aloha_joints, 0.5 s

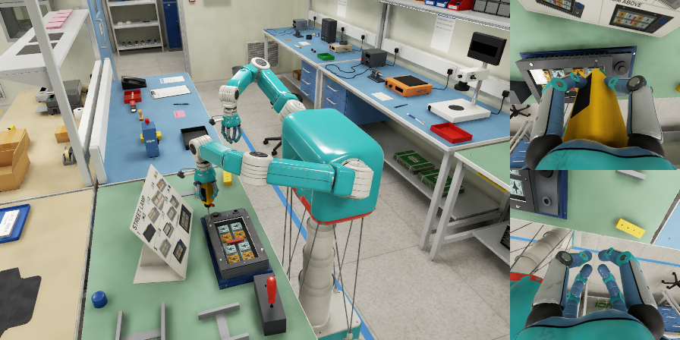R joints 116 99 -100 135 -66 84 -2, 301 -339 310, 0 0 -100, -55 -83 0, 17, tips 0 -15 123, 16 0 123, 0 15 123, -15 0 123. L joints 105 11 -87 61 -72 82 21, 470 -64 232, 0 0 -100, 67 -74 0, 35, tips 0 26 122, 24 0 122, 0 -23 122, -24 0 122. Torso joints 529. Base. Camera 598 1122 1071, -22 -82 -53, -96 28 -3
[1.827, 0.195, -1.514, 1.066, -1.255, 1.436, 0.364, 0.28, 0.000, 0.026, 0.122, 0.024, 0.000, 0.122, 0.000, -0.023, 0.122, -0.024, 0.000, 0.122, 2.025, 1.723, -1.746, 2.349, -1.157, 1.470, -0.041, 0.13, 0.000, -0.015, 0.123, 0.016, 0.000, 0.123, 0.000, 0.015, 0.123, -0.015, 0.000, 0.123, 0.529, 0.000, 0.000, 0.000]

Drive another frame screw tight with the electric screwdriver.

[1.817, 0.192, -1.520, 1.068, -1.261, 1.425, 0.366, 0.16, 0.000, -0.001, 0.107, -0.016, -0.004, 0.090, -0.003, 0.018, 0.091, 0.017, -0.005, 0.091, 2.025, 1.723, -1.745, 2.349, -1.157, 1.470, -0.041, 0.13, 0.000, -0.015, 0.123, 0.015, 0.000, 0.123, 0.000, 0.015, 0.123, -0.015, 0.000, 0.123, 0.529, 0.000, 0.000, 0.000]
